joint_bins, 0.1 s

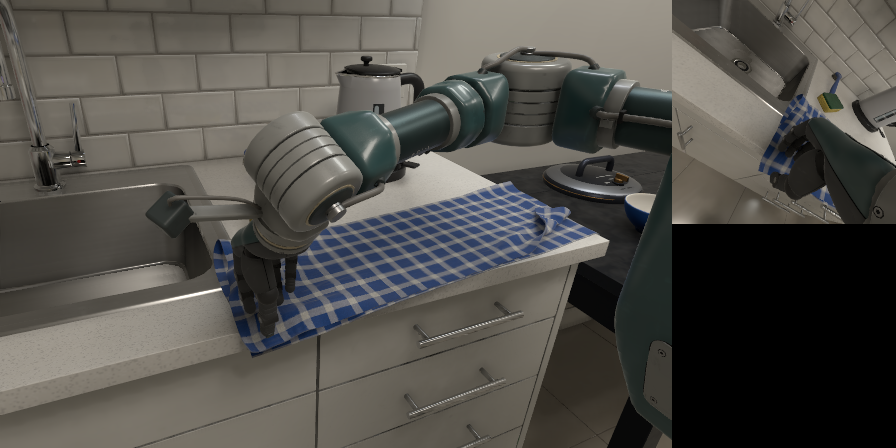R joints 90 -16 -94 94 -123 98 -71, 387 270 29, -4 -1 -100, 100 0 -4, 31, tips 15 23 124, 21 70 125, 4 69 125, -12 68 122, -28 69 109. Torso joints 661. Camera -32 380 354, 81 -39 -44, -41 -91 3

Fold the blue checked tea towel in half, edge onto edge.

130 128 131 129 130 130 128 81 128 128 128 128 128 128 128 128 128 128 128 128 128 128 128 128
